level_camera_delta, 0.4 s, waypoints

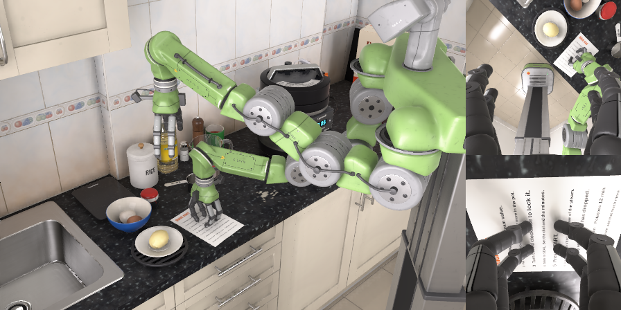R -86 1097 1406, 0 100 1, 76 0 -65, 28, tips 18 -22 147, 18 22 146, -18 22 146, -18 -22 146. L -168 685 1225, 0 100 0, 6 0 100, 126, tips 18 74 147, 18 -74 147, -18 -74 147, -18 74 147. Camera 2022, 0 51 86, 100 -1 0

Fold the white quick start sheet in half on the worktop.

R548500458500507500499t500500500i500500500m500500500r500500500 L500500500
